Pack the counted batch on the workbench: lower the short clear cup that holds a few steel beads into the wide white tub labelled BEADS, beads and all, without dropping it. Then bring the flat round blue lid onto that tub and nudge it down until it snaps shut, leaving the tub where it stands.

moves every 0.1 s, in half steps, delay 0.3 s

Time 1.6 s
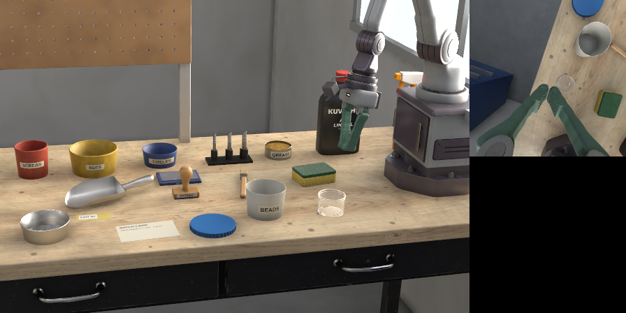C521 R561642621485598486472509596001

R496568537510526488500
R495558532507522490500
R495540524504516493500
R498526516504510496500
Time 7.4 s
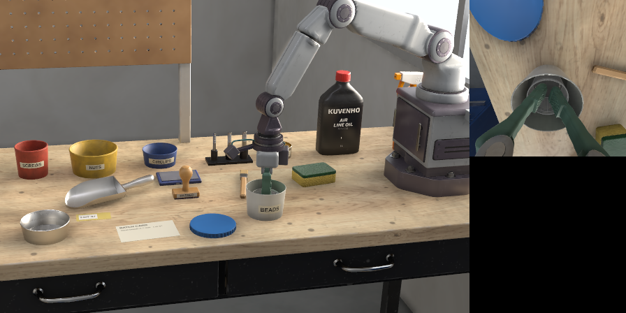C521 R520676631500600500508500600006

R500500500500500500503
R500500500500500500503
R500500500500500500503
hold
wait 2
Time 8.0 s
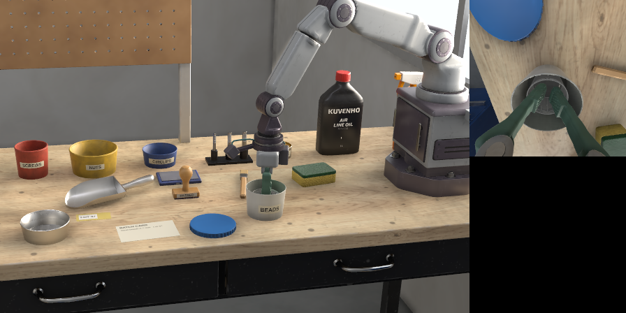C521 R520676631500600500508500600008

R500484500
R500466500500500500503
R499444499506502503503
R497432497510504507540
R489444491517506515540
R479466481522506521540
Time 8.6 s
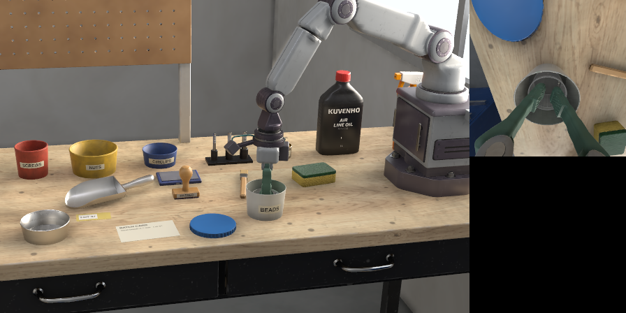C521 R520671631500600500508500600011

R469484466519506526540
R462494459516508529540
R459500459513508532535
R460500461512508533500
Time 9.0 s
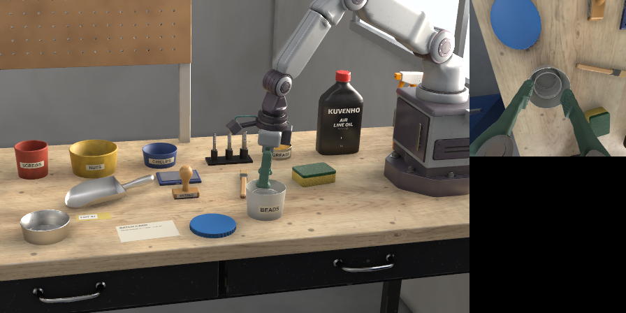C521 R517660628487598514513488598057

R463502461509508533500
R464502462505508534500
R467506465503506535500
R470510468503506535500
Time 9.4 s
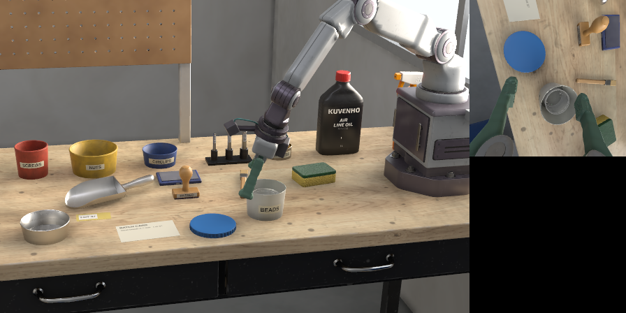C521 R508660620466591524523483596100

R474514472502506534500
R478518479502506534500
R483526485499506534500
R488530490498504532500
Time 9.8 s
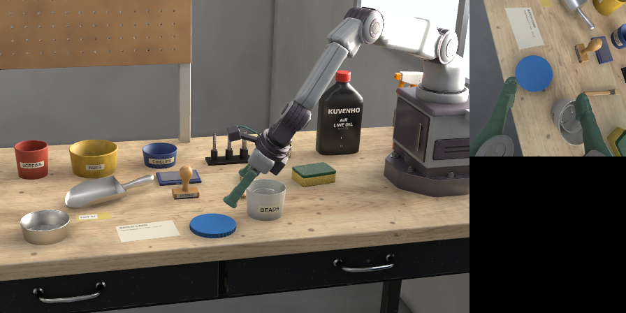C521 R501661612446579529532487594100

R493530493498500530500
R499528499498500524500
R501522501498500516500
R500516503500498508500
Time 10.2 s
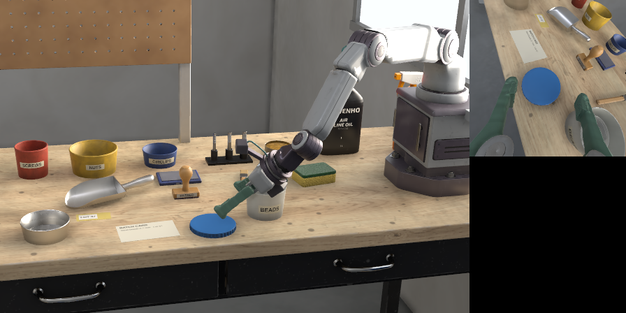C521 R498666609431565531537495593100

hold
R501502501499500501500
hold
R500500500
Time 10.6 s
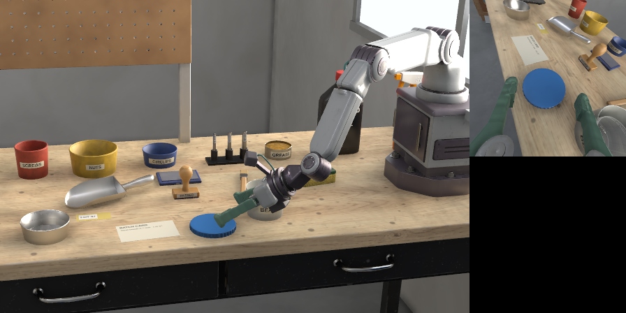C521 R497671609422555530537501593100

hold
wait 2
R496514501
R493528501
R489534502501502501500
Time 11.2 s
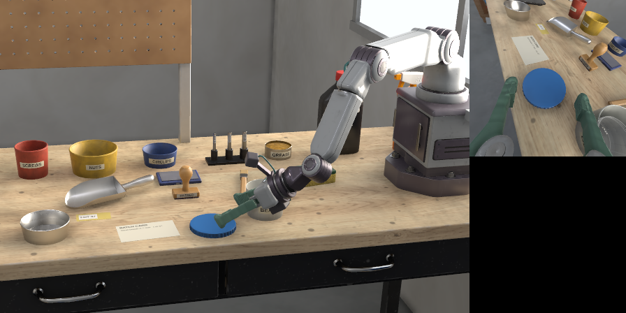C521 R497671609422555530537502593100

R483532502
R477522505
R476510506
R477504508499498501500
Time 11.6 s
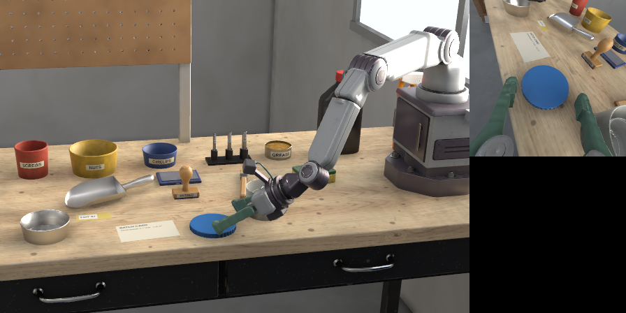C521 R496675610422555531537501593100

R483502508
hold
R497500500
R499500499500500500486
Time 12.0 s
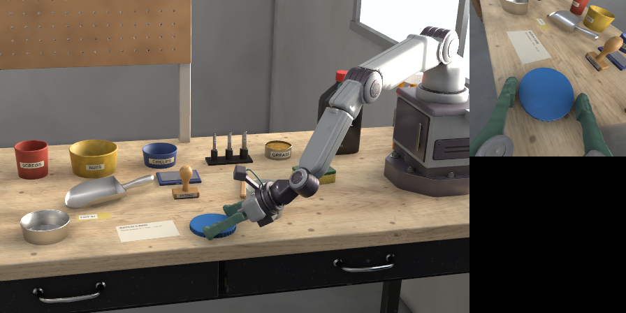C521 R491679611422555530537502593100

hold
hold
hold
hold
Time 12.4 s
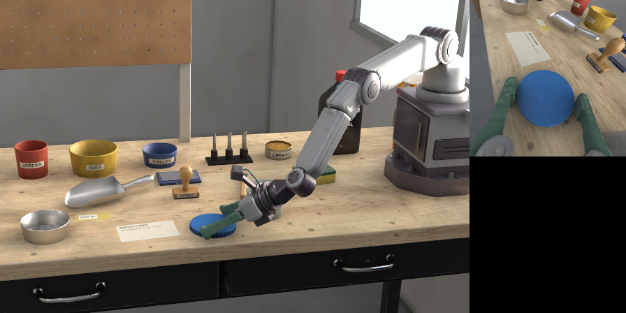C521 R490679611422554530537502593098

hold
R500488500
R500472500
R499450499500494500500
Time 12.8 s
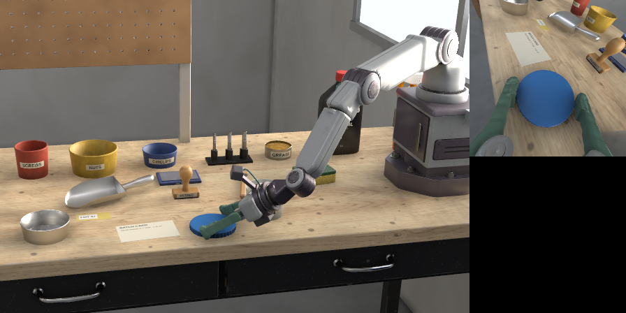C521 R490679611422554530537502593097

R500432500500488500500
R511432509500484500500
R525444518501482499500
R532450525501480499500
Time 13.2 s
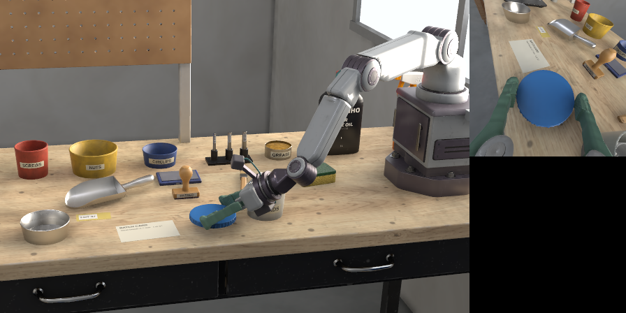C521 R490669611420554526533502595097

R546468537501482499500
R561486550500484500500
R566498553500484500500
R565504552501486499500
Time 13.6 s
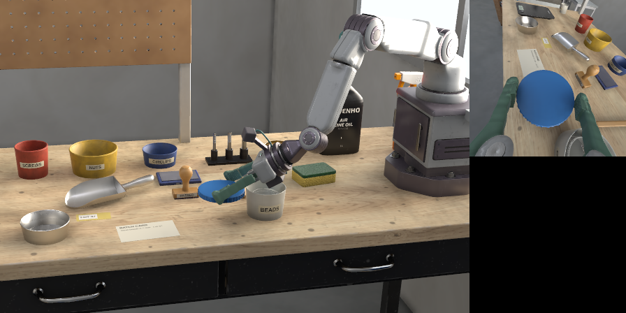C521 R497658616417554514518502598097

R554506543501490499500
R536506529500492500500
R519504515
R508502506
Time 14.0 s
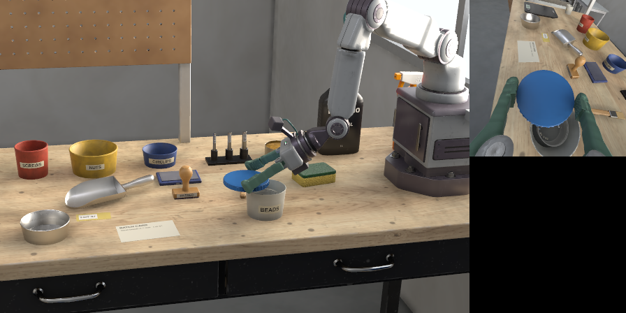C521 R509658625416554505508502600097

hold
hold
hold
hold
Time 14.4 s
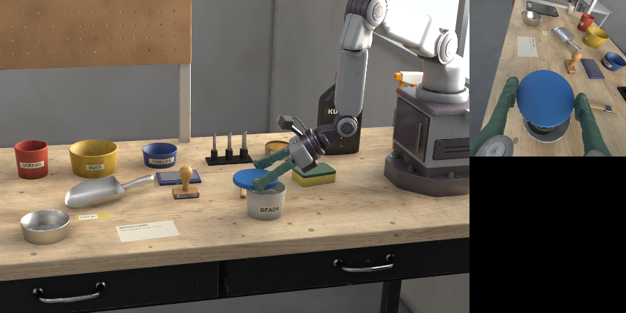C521 R513659628416554503505502600097

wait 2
R514502506
R527504511
R528508509
R522514506
R514518503
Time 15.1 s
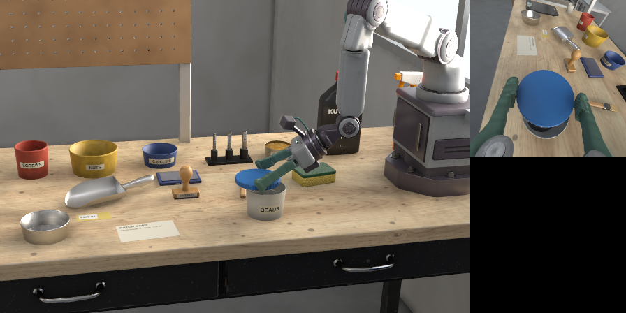C521 R515659629416554503505502600097

R506520500
R500518500
R500518500
R500516500
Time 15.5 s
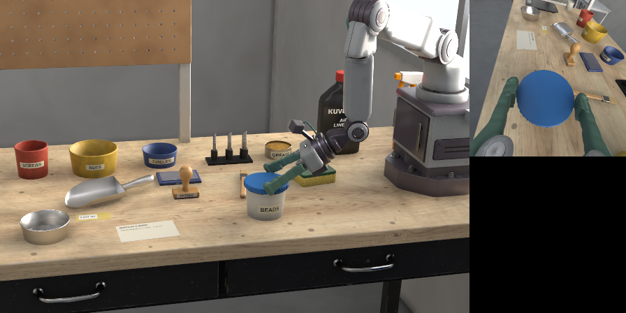C521 R519663630416554503505502600097

R501516501
hold
R501516501
hold
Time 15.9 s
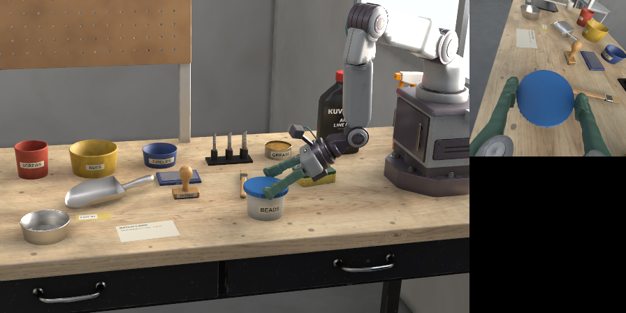C521 R518664630415553503505503600097

hold
R500508500500498497500
R500502500500498497510
hold
R501498501
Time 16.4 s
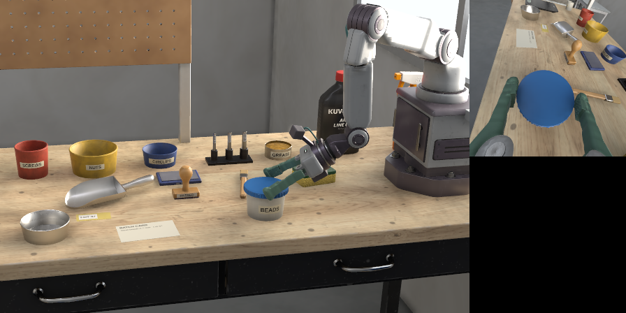C521 R519665630415553503505502600097

R508488500
R516474499
R523456498
R526440498
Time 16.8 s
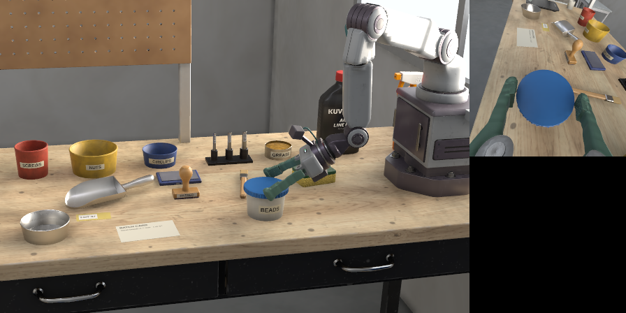C521 R519665630416554503504502600100

R526436498
R523442498
R516458499
R510476499
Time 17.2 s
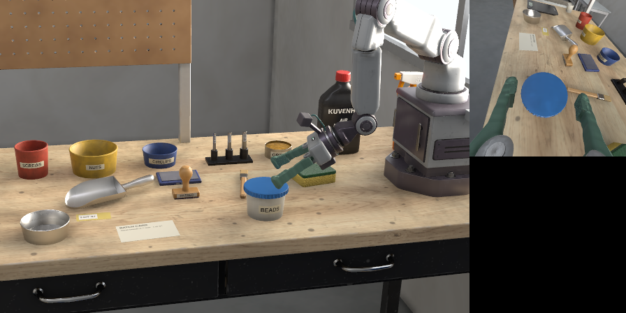C521 R523656630416554502504502600100

R504490502
hold
hold
R500500500
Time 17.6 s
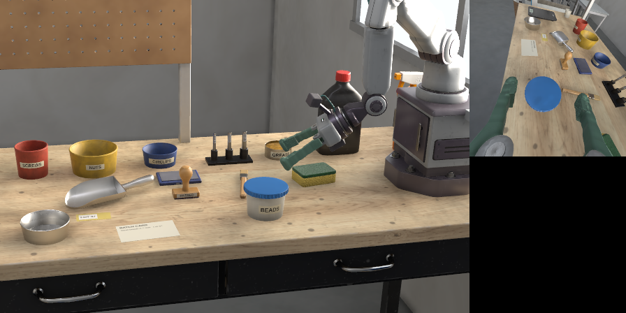C521 R527646629416554502504502600100

hold
hold
hold
hold
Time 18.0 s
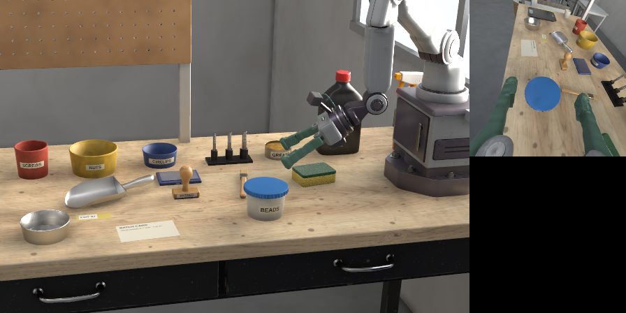C521 R527646630416554502504502600100

hold
hold
hold
hold
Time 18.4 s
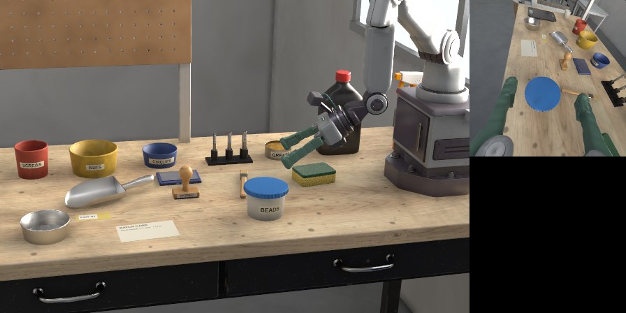C521 R527646630416554502504502600100

done
